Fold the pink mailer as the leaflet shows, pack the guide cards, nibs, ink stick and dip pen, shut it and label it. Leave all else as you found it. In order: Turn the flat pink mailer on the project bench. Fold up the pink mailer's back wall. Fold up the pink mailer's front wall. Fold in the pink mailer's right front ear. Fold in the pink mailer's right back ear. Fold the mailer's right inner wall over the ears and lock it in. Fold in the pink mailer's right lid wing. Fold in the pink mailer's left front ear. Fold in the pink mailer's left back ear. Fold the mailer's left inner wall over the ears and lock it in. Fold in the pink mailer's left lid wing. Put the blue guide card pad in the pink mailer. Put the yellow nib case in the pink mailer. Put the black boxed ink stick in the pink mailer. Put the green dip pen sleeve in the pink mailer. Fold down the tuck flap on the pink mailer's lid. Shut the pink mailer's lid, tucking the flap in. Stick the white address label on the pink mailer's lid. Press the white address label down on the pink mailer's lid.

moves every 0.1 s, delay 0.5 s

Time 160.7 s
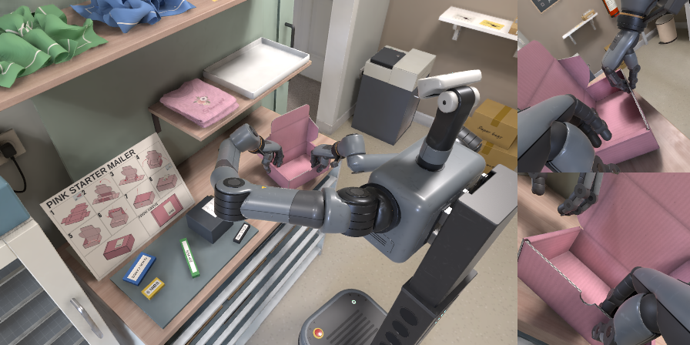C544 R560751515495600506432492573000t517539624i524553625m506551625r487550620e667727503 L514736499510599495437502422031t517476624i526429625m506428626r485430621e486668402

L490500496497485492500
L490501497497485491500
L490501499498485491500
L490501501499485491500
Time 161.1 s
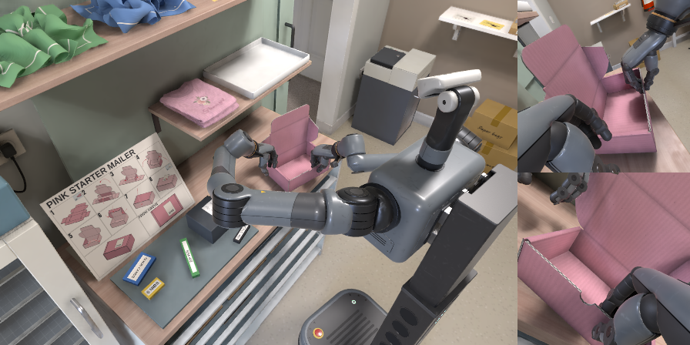C544 R560751515495600506432492573000t517539624i524553625m506551625r487550620e667726503 L511735495522597492458503409030t517476624i526429625m506430625r485430621e485667395

L489501502499486490500
Ri498479489m500494497 L489501504500486489500
L489502505500485489500
L489502506501486489500
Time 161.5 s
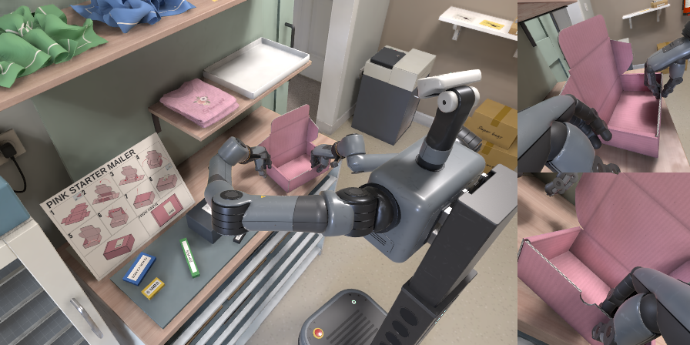C544 R560751515495600506432492573000t517539623i524553625m506552625r487550621e667726503 L508735494536593495481502402030t517476624i526429625m506430625r485430621e485667390

L489501506501486490500
L489502507501486490500
L489502508501486489500
L489502512502485489500
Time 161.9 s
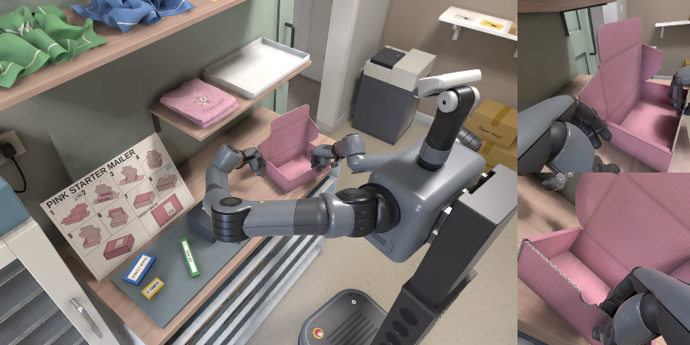C544 R560751515495600506432492573000t517539623i524553625m506552625r487550621e667726503 L504735495549587503501503400030t517476624i526429625m506430625r485430621e486668386

L488502517503485490500
L486502523504486490500
L485503528504486490500
L491502531504487492500
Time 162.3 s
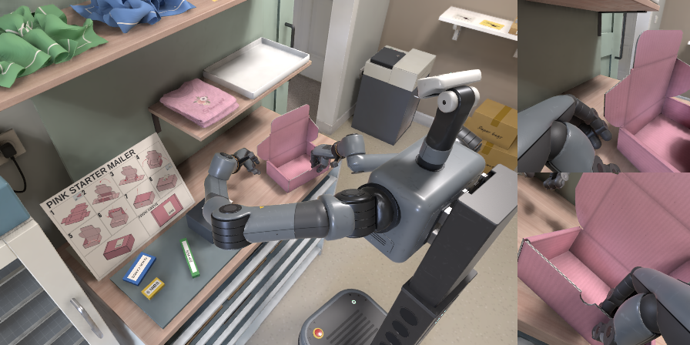C544 R560751515495600506432492573000t517539623i524553625m506552625r487550621e667726503 L499735498561577518525502403030t517476624i526429625m506430625r485430621e486672384

L504501535504489494500
L518501528503492495500
L527500511
L531500495
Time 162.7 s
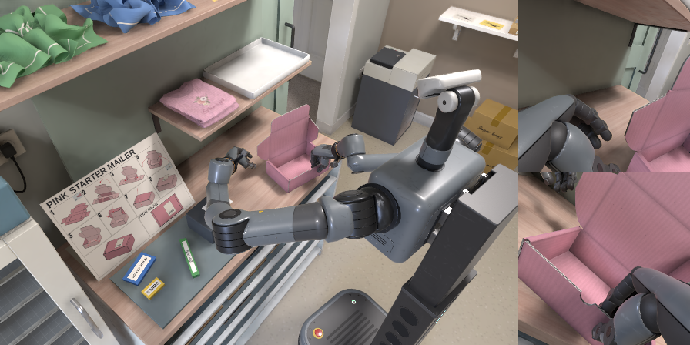C544 R560751515495600506432492573000t517539623i524553625m506552625r487550621e667726503 L493735507567565535546501411030t517476624i526429625m506430625r485430621e486678385

Rr500499500 L532500488
L533501491
L533501502t501503500
L533502512
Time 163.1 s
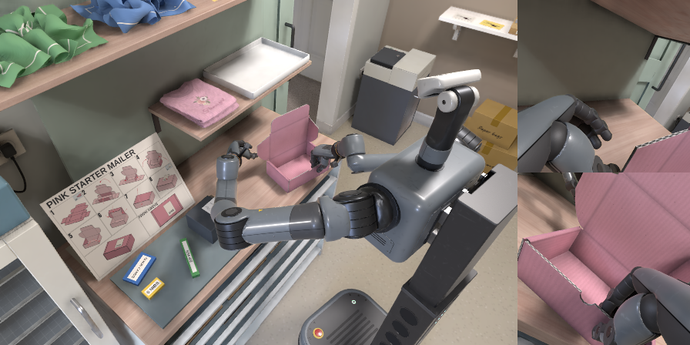C544 R560751515495600506432492573000t517539624i524553625m506552625r487550620e667726503 L496736520567557548558500419030t516476624i526429625m506430625r485430621e487685392

Rr500497499 L533502519t503507502
L525501517t503506502e501503517
L512500509t503504501e501504508
L503500502
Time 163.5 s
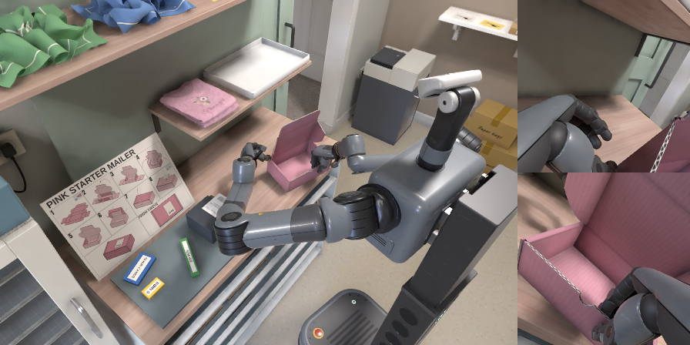C544 R560751515495600506432492573000t517538624i524552624m506551624r487549621e667727503 L509735516566557549559500419025t515471622i526429625m506430625r485430621e487684388

Lt502500500
Lt501499500
Lt501497500
Lt500498499i500504499m500502500r500502500
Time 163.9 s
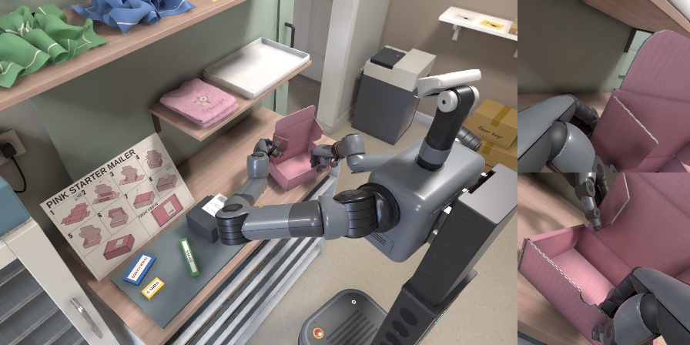C544 R560751515495600506432492573000t517538624i524552624m506551624r487548620e667727503 L521736522567557548558500419032t517479624i526429625m506430625r485430621e487685395

L500500502t499498499i499507499m500505500r500505500
L499500504m500505500
L498500505t500499500i500505500m500505500r500505500
L498500505i500504500m500505500r500501500
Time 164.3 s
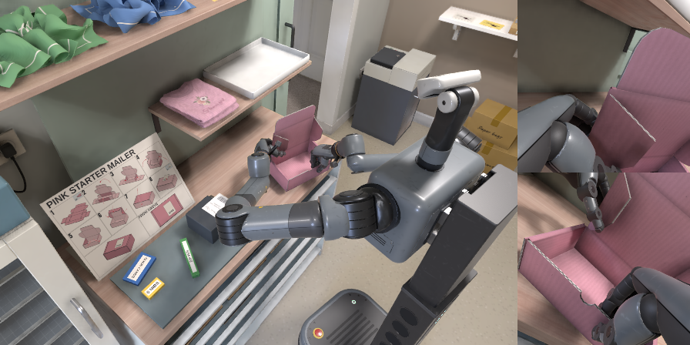C544 R560751515495600506432492573000t517538624i524552624m506551624r487548620e667727503 L521736522567557548558500419034t518480624i526429625m506430625r485430621e487685395

L498500505i500504500m500505500r500499500
Rm500496498r500497498 L498500504i500505500m500505500
L498500503t501498500i500504500m500505500
Li500505500m500506500
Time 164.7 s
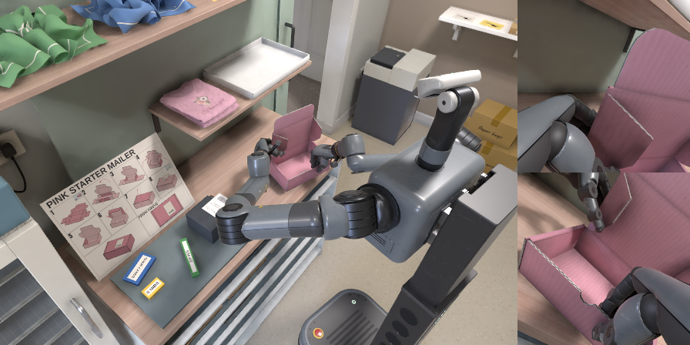C544 R560751515495600506432492573000t517538624i524553625m506551624r487548620e667727503 L520736523567557548558500419028t516480623i525436624m506434625r486434621e487685396

Li500505500m500500499
Lt501491499i500502499m500502499r500501500
Lt501479496i499507497m500505498r500503499
Lt503468491i499513494m500508497r500504499
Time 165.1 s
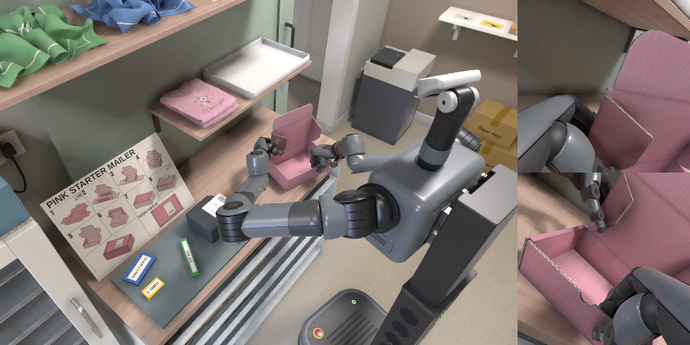C544 R560751515495600506432492573000t517538624i524553625m506551624r487548620e667727503 L520736525567557548558500419024t516481624i525441625m506440625r486434621e487685397

L500502500t503470490i499516493m500509496r500504499
L499503499t502479492i499516493m500511495r500503499
Lt502483494
Lt502481493i499516493m500512495r500502500
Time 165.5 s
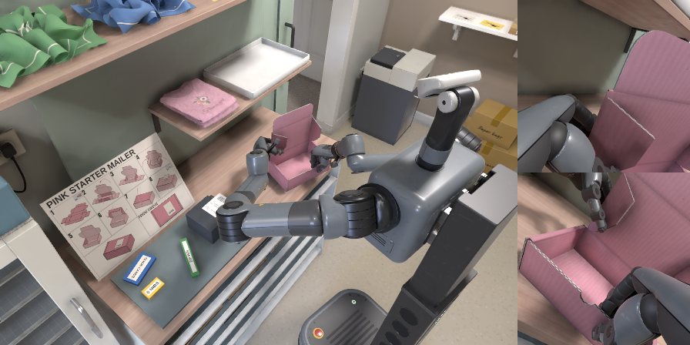C544 R560751515495600506432492573000t517538624i524553625m506551624r487548620e667727503 L519735525567557548558500419022t517481624i524443625m506442625r486434621e487685398

Lt502480492
hold
L500502500499501500500t501488496i499508496m500506497
L500502503499503500500t500499500i500501500m500501500r500499500
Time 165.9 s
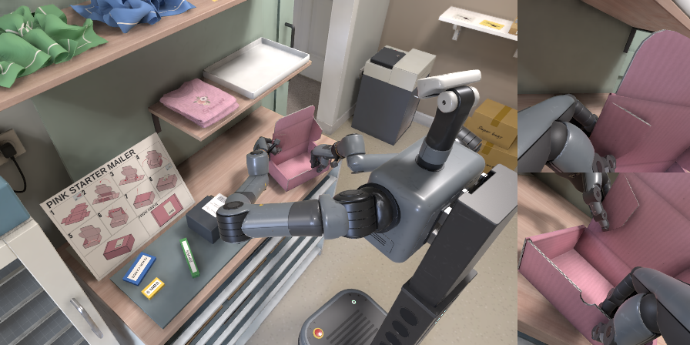C544 R560751515494600506432492573000t517538624i524553625m506551624r487548620e667727503 L520736525567557548558500419002t517465621i524447623m506445624r486438620e487686398

L500501503500504500500t500501500i500499500m500499500r500498500
L500500499500503500500t500501500i500498500m500498500r500497500
L498500496t500501500i500498500m500497500r500497500
L495500493t500502500i500498500m500497500r500497500
L488500488t500508500i501488500m500492499r499492500
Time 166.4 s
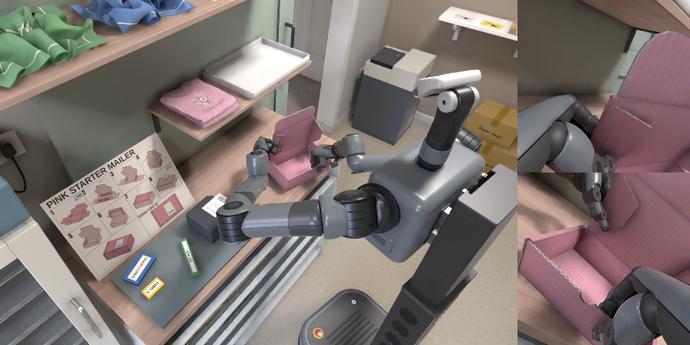C544 R560751515494600506432492573000t517538624i524553625m506551624r487548620e667727503 L519736525567557548558500419002t517466622i524449623m506446624r486440620e487685398

L477500481t501515500i502479500m500485499r499489501
L471499475500498500500t501521500i502476499m500481499r498483501
L473496472499493501500t500520500i502480500m500483500r499486501
L479494472498488502500t500517501i501484501m500482501r498481500
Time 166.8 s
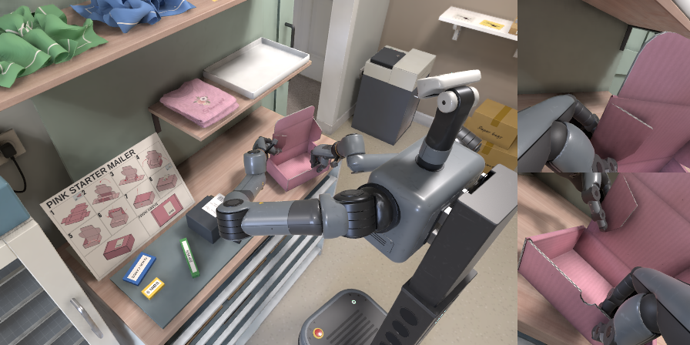C544 R560751515495600506432492573000t517538624i524553625m506551624r487548620e667727503 L519736525569557545555500416009t516470623i524445624m506443625r486438620e487685398

L485491474497485503500t500513501i501487501m500483501r499484500
L488491476497484503500t500506500r499488500
L489491477498484503500t500501500r500496500
L491493482498487502500t500498500r500501500
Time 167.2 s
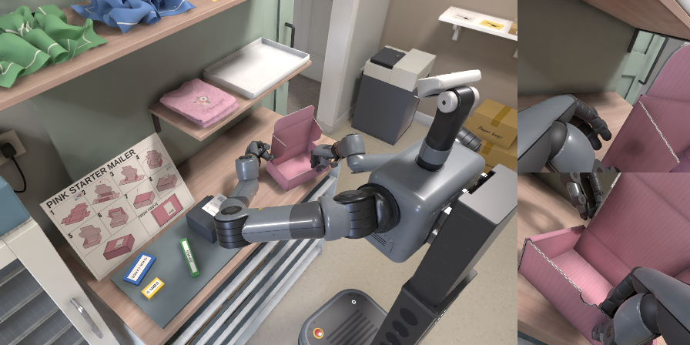C544 R560751515495600506432492573000t517538624i524553625m506551624r487548620e667727503 L511736517568558546556500417040t517484623i526425624m506429624r485425621e486683390

Rr500498499 L496497491
hold
L499500501500500500500
hold
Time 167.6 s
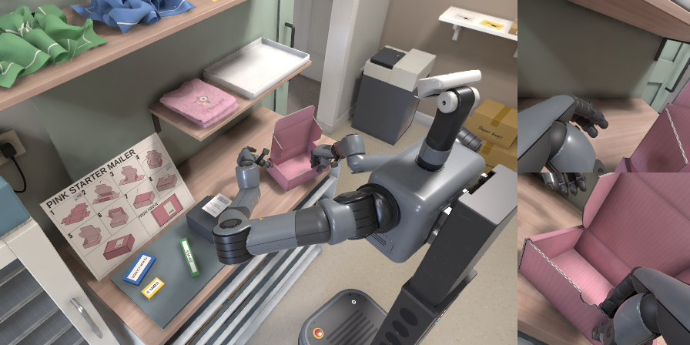C544 R560751515495600506432492573000t517538624i524553625m506551624r487548620e667727503 L503732505554562557572500431078t517503624i528407625m506408625r483405621e487677376

hold
L500501501
Le501509499
Le503517494
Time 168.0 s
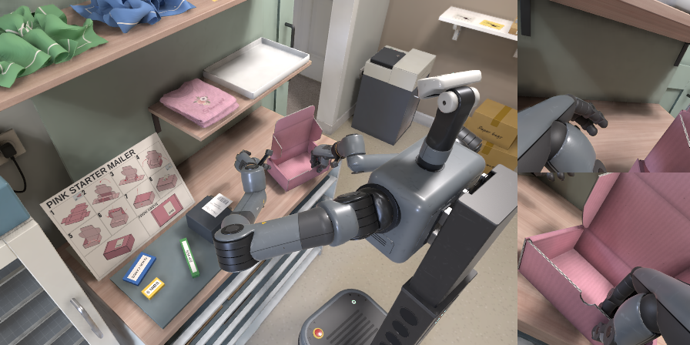C544 R560751515495600506432492573000t517538624i524553625m506551624r487548620e667727503 L500730500546564562580500440078t517501624i528406625m506406625r483406621e489674371

Le505523492
Le506526493
Le507527493
Le508527494
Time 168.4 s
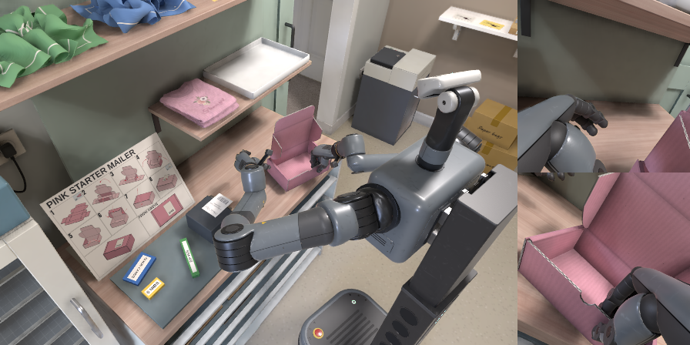C544 R560751515495600506432492573000t517538624i524553625m506551624r487548620e667727503 L500730500546564562580500440078t517501624i528406625m506406625r483406621e489674371

Le509528495
Le512533496
Ri498478489m500497499 Le515536497
Le517537499
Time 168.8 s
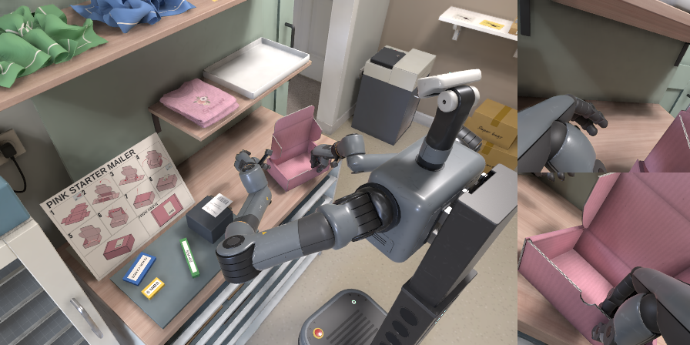C544 R560751515495600506432492573000t517538624i524553625m506551624r487548620e667726503 L500730500546564561580500440078t517501624i528406625m506406625r483406621e490683368

Le521540501
Le525543504
Le529543508
Le533543512
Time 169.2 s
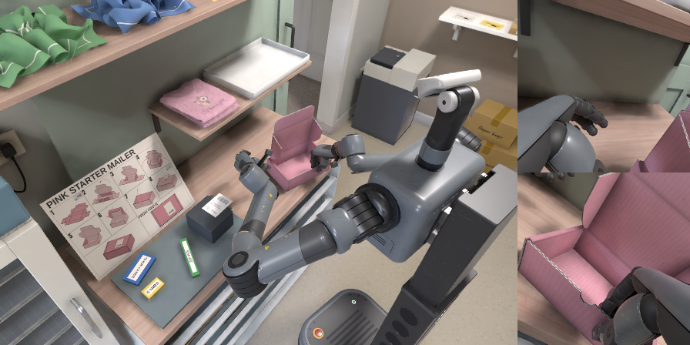C544 R560751515495600506432492573000t517538624i524553625m506551624r487548620e667727503 L500730500546564561580500440078t517501624i528406625m506406625r483406621e495696366

Le537541516
Le539537519
L499501500e526523514
Le510508506
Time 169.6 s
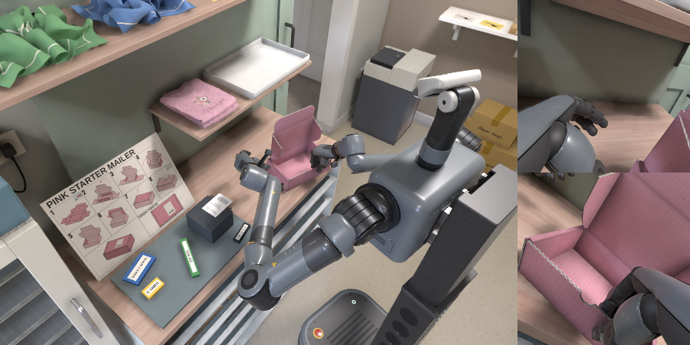C544 R560751515495600506432492573000t517538624i524553625m506551625r487549620e667727503 L500730500546564562580500440078t517501624i528406625m506406625r483406621e504713366

hold
L500500501
hold
Rt501517494i499486494m500498499r500499500
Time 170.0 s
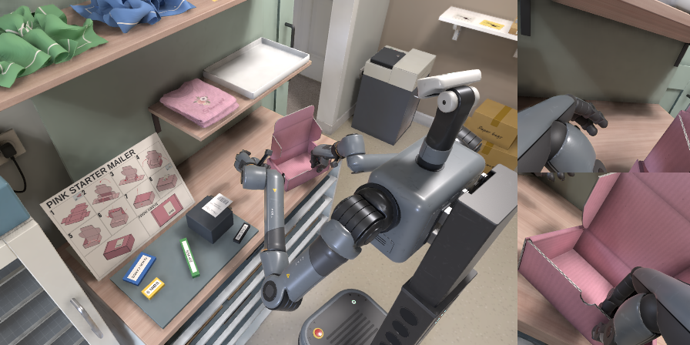C544 R560751515495600506432492573000t517538624i524553625m506551625r487549620e667726503 L500730500546564562580500440078t517501624i528406625m506406625r483406621e519731373

R500504500499501499500t500503499i500498499m500499500r500499500
R500503501498503498500t500499500i500501500m500501500r500501500
R499502502497505497500t500499500i500501500m500502500r500502500
R498500502496506497500t500498500i500502500m500503500r500503500
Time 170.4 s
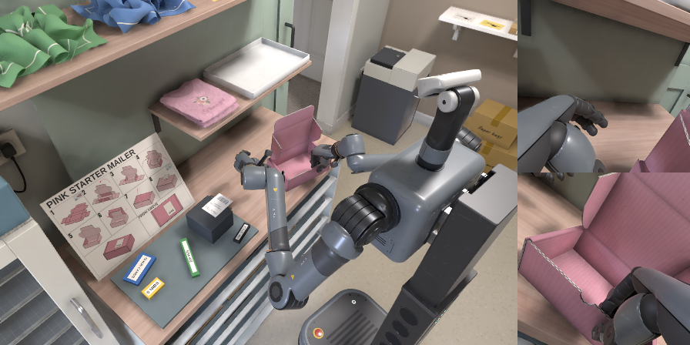C544 R560751515495600506432492573000t517538624i524553625m506551625r487549620e667726503 L500731500546564562580500440078t517501624i528406625m506406625r483406621e522733375

R498499502496506498500t500498500i500502500m500503500r500503500
R500495502497502498500t500493500i501508500m500509500r499507500
R503486503499493499500t500489500i501512500m500511500r499510500
R505481504500485500500t500489500i501513500m500512500r499514500e512485513
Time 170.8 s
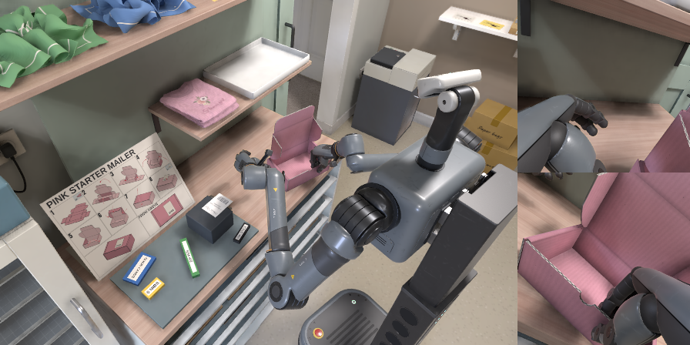C544 R560751515495600506433493574000t517537624i524553625m506552625r487549621e666727503 L500730500546564562580500440078t517501624i528406625m506406625r483406621e522733375

R505480505500483500500t500493500m500509500r499512500
R506481505500482500500r499508500
R506486505500482500500
R507490505500482500500
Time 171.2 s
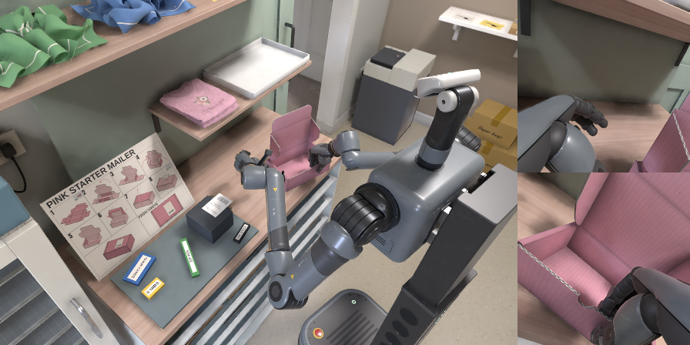C544 R559751516499600500439499579004t517535624i524556625m506555625r487553621e662728504 L500731501546564562580500440078t517501624i528406625m506406625r483406621e522733375

R508494506500482500500
R508497507500482500500
R508498507500482500500
R508499507500483500500
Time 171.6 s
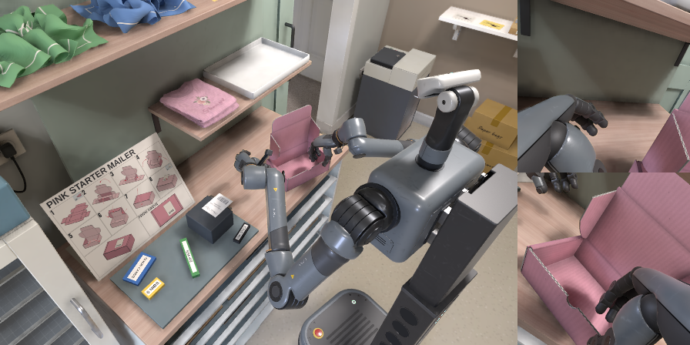C544 R561742518500600500421500562029t517524624i526570625m506569625r485569621e667722509 L500730501546564562580500440078t517501624i528406625m506406625r483406621e522733375

R508500507500483500500
R508500508500483500500
R508499508500482500500
R508499507499482500500
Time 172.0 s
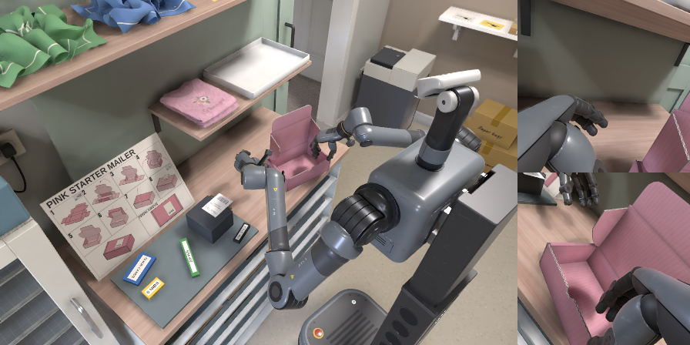C544 R565739520501600500407500537030t517523624i526570625m506570625r485570621e674715511 L500730501546564562580500440078t517501624i528406625m506406625r483406621e522733375

R508500507499483500500
R507500508500483500500
R507500508500482500500
R506501508500482500500
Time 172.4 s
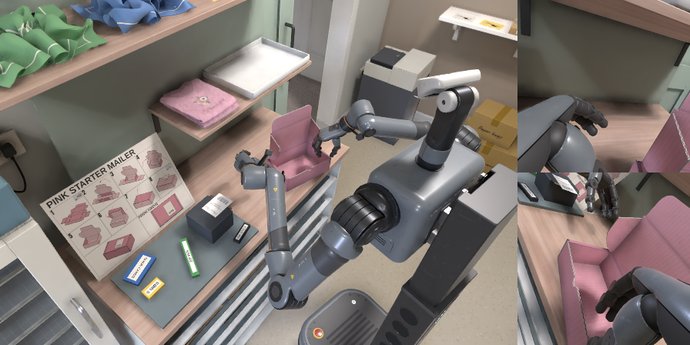C544 R568739524501600501401501511030t517523624i526570625m506570625r485570621e680708513 L500731500546564562580500440078t517501624i528406625m506406625r483406621e522733375

R505502509500482500500
R504503509500482500500
R504504509500482500500
R503503507500485500500
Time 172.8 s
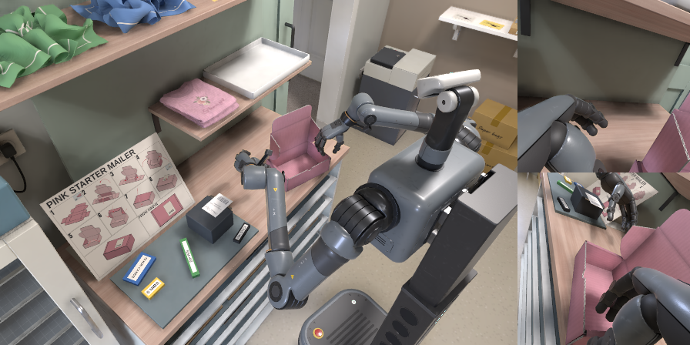C544 R571738527501600500401501484030t517523624i526570625m506570625r485570621e681703515 L500731501546564562580500440078t517501624i528406625m506406625r483406621e522733375

R502501503500492500500
hold
hold
R499505500
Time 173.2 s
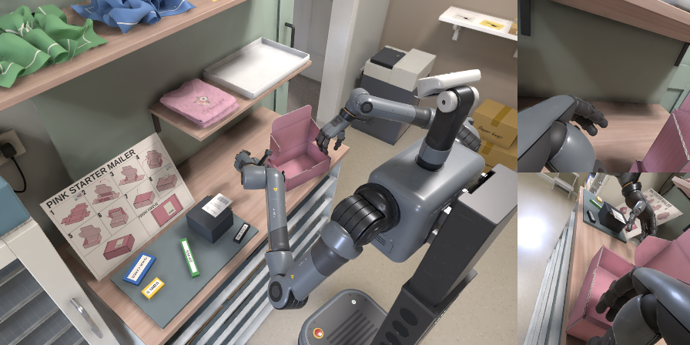C544 R574739531500600500410500457030t517523624i526570625m506570625r485570621e678702518 L500731501546564562580500440078t517501624i528406625m506406625r483406621e522733375

R499510500500499500500
R500511500
R501511501
R502515501
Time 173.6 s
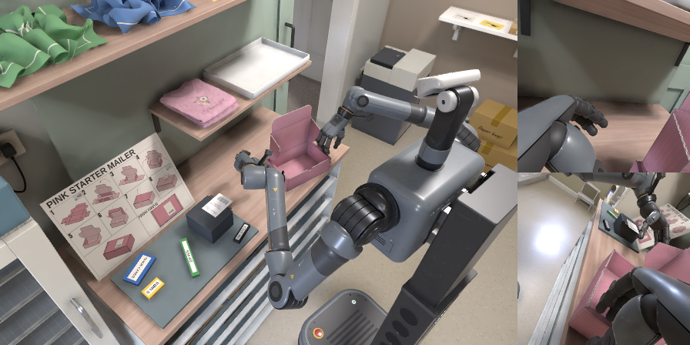C544 R574740533500600500417500445030t517523624i526570625m506570625r485570621e676702519 L500731501546564562580500440078t517501624i528406625m506406625r483406621e522733375

R502518502m500501500
R503518502i500502501
Ri500503502m500502501
Ri500504502
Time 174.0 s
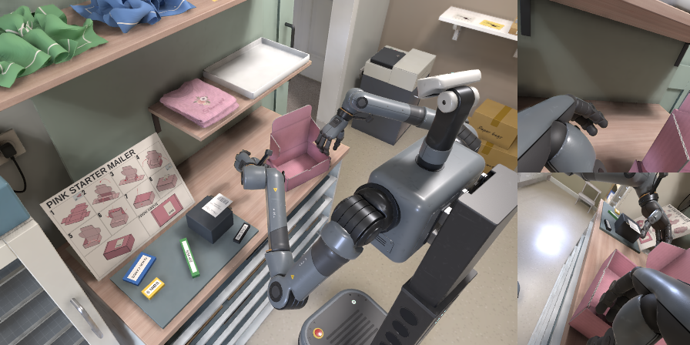C544 R574742532499600500417499444030t517523624i526569624m506570625r485570621e675703519 L500730500546564562580500440078t517501624i528406625m506406625r483406621e522733375

Rm500503502
R503515502i500505502 L496501500499500500500
R501505501m500504502 L482500486495498502500
R501495501501501497500 L468500472492497505500
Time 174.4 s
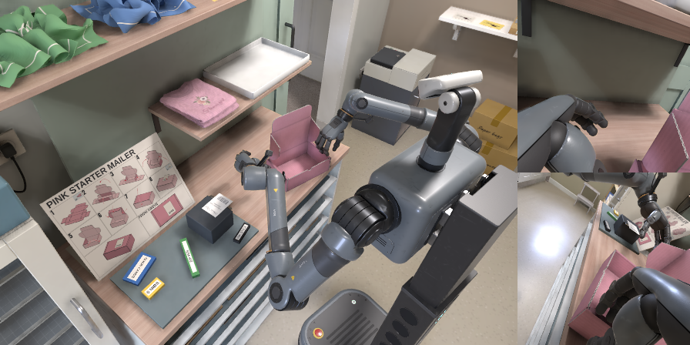C544 R574742532497600499417497444029t517523624i525568624m506568624r485570621e675704518 L500730500546564562580501440078t517501624i528406625m506406625r483406621e522733375

R506485502501508499500i500504501 L462499464491497505500
R512477502500515501500i500499500m500501500 L461498461490497505500
R516477503500518502500i500498499m500498499 L462498460490497506500
R515480505500519502500 L462498461490497506500
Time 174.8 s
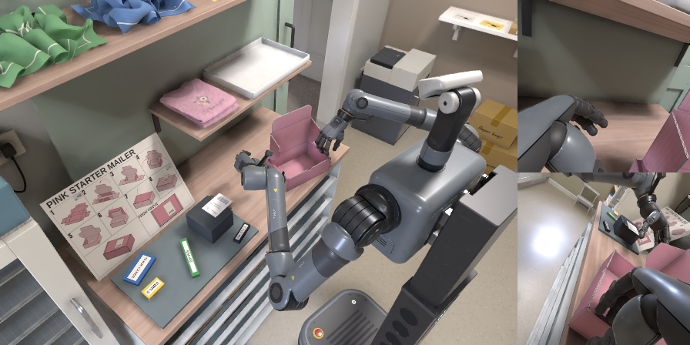C544 R574742532497600499417497444029t517523624i525568624m506569624r485570621e675704518 L500730499546564562580500440078t517501624i528406625m506406625r483406621e521733374

R510483507499518502500i500499499 L462499463490497505500
R507485508499518503500 L461500463490497505500
R506486508500518503500 L461500463491497506500
R506486507500518502500 L462499462491497506500
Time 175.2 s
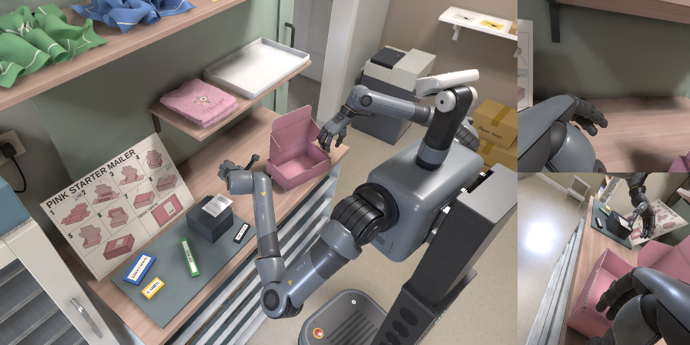C544 R576737533498600499411498454033t517523624i526573626m506572626r485570621e680701517 L484731485538575554583498444078t517501624i528406625m506406625r483406621e517726365

R505486507500518502500 L462499462490497505500
R504486508500519503500 L461499462490496505500
R502487509500519503500 L461501463490496506500e495482489
R501487509501518503500 L462504463490497506500
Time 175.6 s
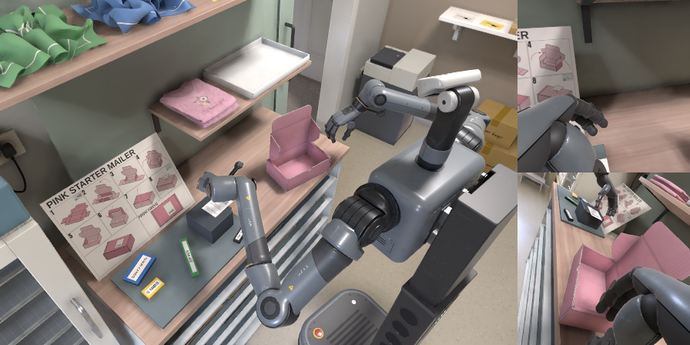C544 R581729536494600499402494481031t517523624i526570625m506570625r485570621e690695513 L467730467530585544585497448078t517501624i528406625m506406625r483406621e513718356

R499487510501518503500 L463507463491497506500
R497487511501518502500 L462510463491497506500
R493487513501518502500 L463515465491497505500
R490487515501518502500 L463519466491497505500
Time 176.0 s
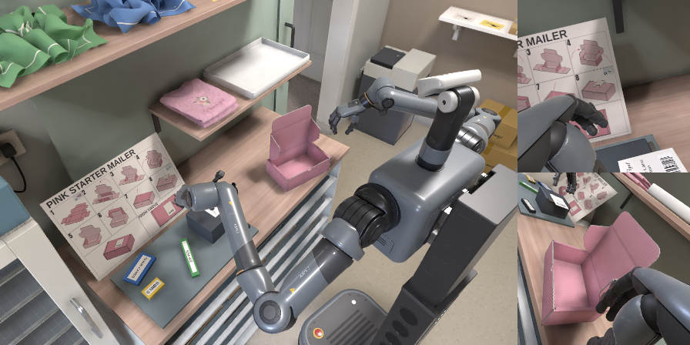C544 R583722539490599501401490509031t517523624i526570625m506570625r485570621e695692509 L450730449521592532588496453078t517501624i528406625m506406625r483406621e511711350

R487488516502518502500 L464523466491497505500
R485488517502518503500 L466524467491497505500
R484488518502518503500 L466525467491497506500
R484488518502518502500 L468523469492497505500
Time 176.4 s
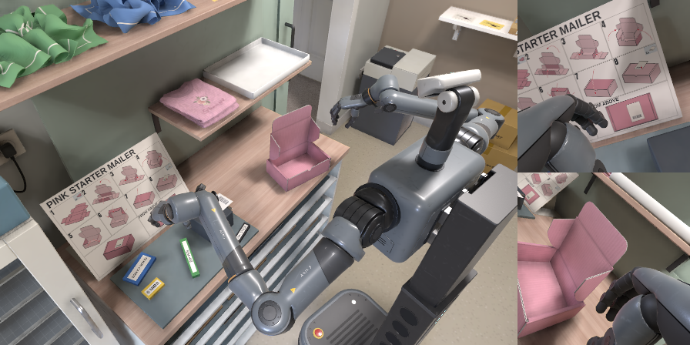C544 R583716544487599506408486536031t517523624i526570625m506570625r485570621e696692509 L434733432512597519590497457078t517501624i528406625m506406625r483406621e510705347

R484487518502518502500 L481515481495498503500
R484488517502517502500 L494505494
R491493510502510502500
R498498503501503501500
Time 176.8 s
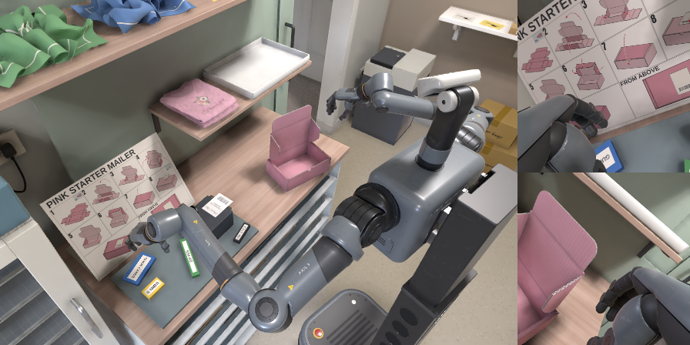C544 R577711551485598512422481560031t517523624i526570625m506570625r485570621e689694514 L418743416505600506592498462078t517501624i528406625m506406625r483406621e508703348

hold
hold
R500500500
hold
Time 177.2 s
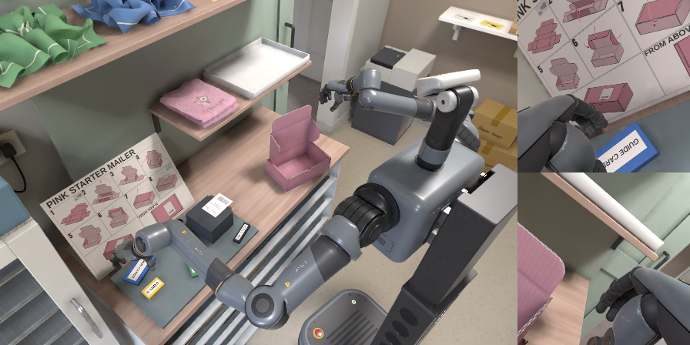C544 R570705559486597518442477578031t517523624i526570625m506570625r485570621e676696521 L409750407500600498593499464078t517501624i528406625m506406625r483406621e507703349

R499500501 L499500501
R498500503 L498500503 B497500500
R496500505 L496500506 B493500500
R495500507 L495500507 B490500500
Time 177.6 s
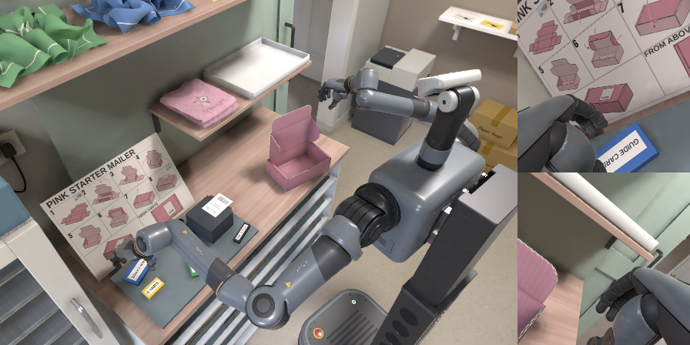C544 R569704560486597520444476579031t517523624i526570625m506570625r485570621e675696522 L409749407500600498593499464078t517501624i528406625m506406625r483406621e507704349

R494499508 L494499508 B488500500
R493499510 L493499509 B487500500
R492500510 L492500511 B487500500
R492501510 L492500511 B487500500
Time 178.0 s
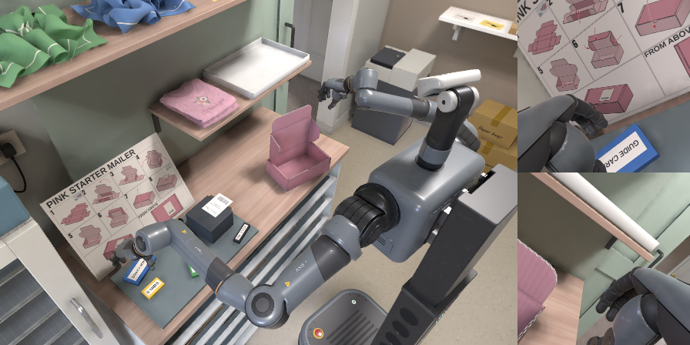C544 R569704561486597520444476579031t517523624i526570625m506570625r485570621e675696522 L409749407500600498593499464078t517501624i528406625m506406625r483406621e507704350

R493500509 L493500509 B489500500
R495499507 L495499506 B491500500
R497500505 L497499505 B494500500
L498500503
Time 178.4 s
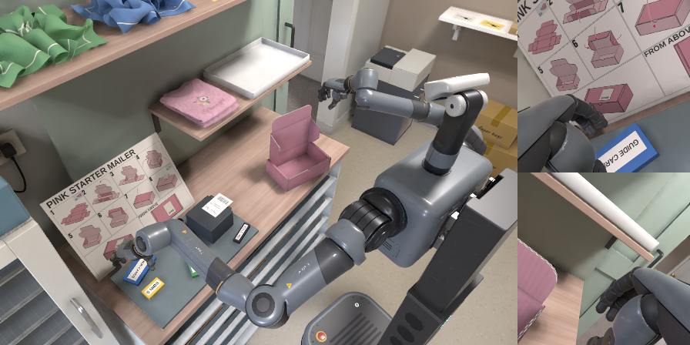C544 R569704560486597520444476579031t517523624i526570625m506570625r485570621e674696519 L409749407500600498593499464078t517501624i528406625m506406625r483406621e507704350

hold
hold
hold
R500499500
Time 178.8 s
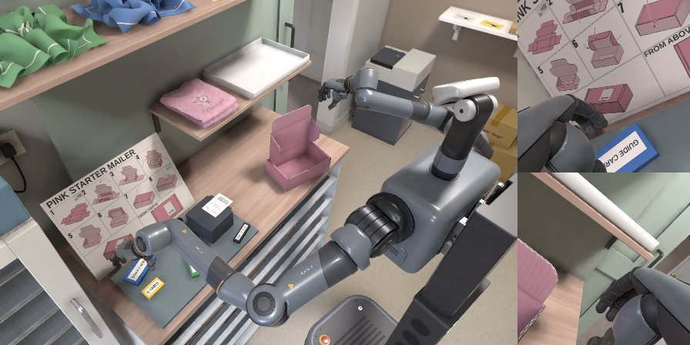C544 R569704560486597520444476579031t517523624i526570625m506570625r485570621e674697517 L409749407500600498593499464078t517501624i528406625m506406625r483406621e508704351

hold
hold
hold
L498511501t500497500i500504500m500504500r500504500
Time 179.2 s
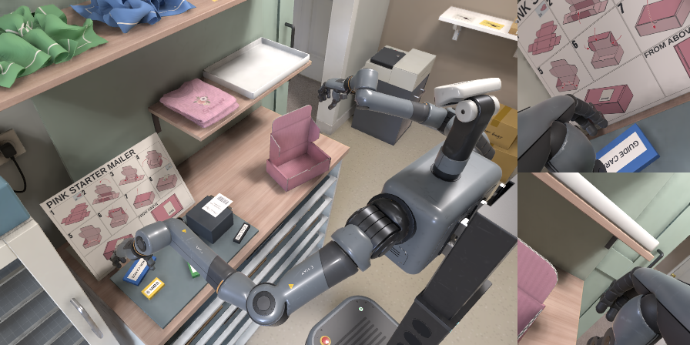C544 R569705560486597520444476579031t517523624i526570625m506570625r485570621e674697516 L409749407500600498593499464078t517501624i528406625m506406625r483406621e508704351

L497521501500501501500t500491500i499509500m500510500r501509500
L498523501t500490500i499511500m500512500r501511500
L499519500t500490500i499511500m500512500r501511500
L500511500t500490500i500504500m500505500r500505500
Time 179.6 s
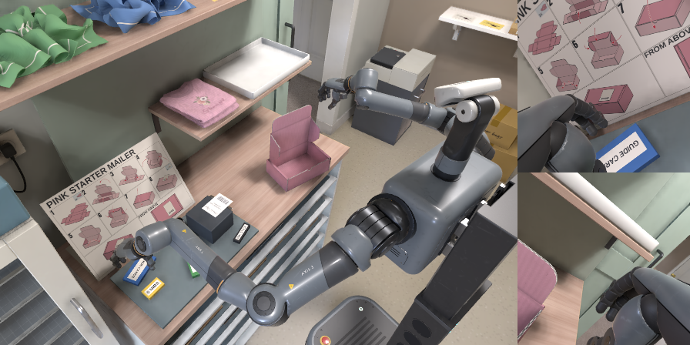C544 R569704560486597520444476579031t517523624i526570625m506570625r485570621e674697516 L409749407500600498593499464078t517501624i528406625m506406625r483406621e508704351

Li500505500m500500499r500505500
L500505500t500499500i500501500m500501500r500505500
Lt500495500i500504500m500503500
Lt501489499i500506499m500504499r500502499
